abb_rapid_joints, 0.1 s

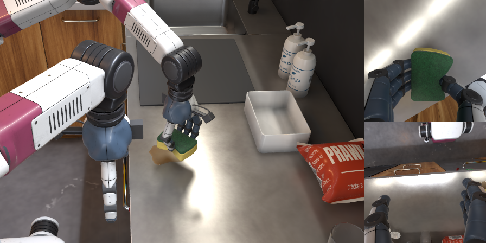R joints 150 42 57 111 129 85 145, 444 -204 261, 0 0 -100, 0 100 0, 126, tips 0 -75 145, 23 74 147, 0 74 147, -23 74 147. L joints 121 15 50 80 -57 -65 94, 604 105 64, 1 0 -100, -70 -71 0, 39, tips 0 30 145, 23 -27 147, 0 -27 147, -23 -26 147. Torso joints 206. Camera 485 -738 846, 11 76 -65, 99 -11 4
T_ROB_R: MoveAbsJ [150.5,41.9,56.7,110.9,128.6,85.2,145.3], vmax, fine, tool0;
T_ROB_R: g_MoveTo 126.1;
T_ROB_R: Set_thumb [0.0,-75.3,145.1];
T_ROB_R: Set_index [23.0,73.6,146.7];
T_ROB_R: Set_middle [0.0,73.6,146.7];
T_ROB_R: Set_ring [-23.0,73.6,146.7];
T_ROB_L: MoveAbsJ [120.7,15.3,49.9,79.9,-57.4,-64.9,94.0], vmax, fine, tool0;
T_ROB_L: g_MoveTo 38.8;
T_ROB_L: Set_thumb [0.0,29.6,145.2];
T_ROB_L: Set_index [23.0,-26.6,146.7];
T_ROB_L: Set_middle [0.0,-26.9,146.5];
T_ROB_L: Set_ring [-23.0,-26.4,146.6];
Set_torso [206.4];

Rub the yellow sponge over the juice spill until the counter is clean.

T_ROB_R: MoveAbsJ [150.7,41.9,56.8,110.9,128.6,85.3,145.3], vmax, fine, tool0;
T_ROB_L: MoveAbsJ [121.5,21.3,48.2,83.8,-59.6,-64.1,91.8], vmax, fine, tool0;
T_ROB_L: g_MoveTo 25.3;
T_ROB_L: Set_thumb [0.0,24.6,144.0];
T_ROB_L: Set_index [23.0,-22.8,145.7];
T_ROB_L: Set_middle [0.0,-23.5,146.6];
T_ROB_L: Set_ring [-23.0,-22.7,145.4];
Set_torso [205.6];
